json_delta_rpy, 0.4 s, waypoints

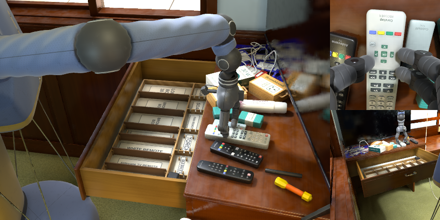R 839 -310 893, 1 0 -100, 42 91 1, 31, tips 0 -27 176, 15 27 177, -15 27 177. Base. Camera 589 -1397 1823, 4 79 -61, 99 -9 -7

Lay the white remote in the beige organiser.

{"arm": {"position": {"x": -0.5, "y": -0.3, "z": 11.0}, "rotation": {"roll": 0.0, "pitch": 0.0, "yaw": 0.2}, "grip": 0.11, "thumb": {"thumb_x": 0.0, "thumb_y": 10.8, "thumb_z": -4.0}, "index": {"index_x": 0.0, "index_y": -9.3, "index_z": -2.9}, "middle": {"middle_x": 0.0, "middle_y": -9.2, "middle_z": -2.9}}, "base": {"forward": 0.1, "left": 0.0, "turn_left": 0.0}}
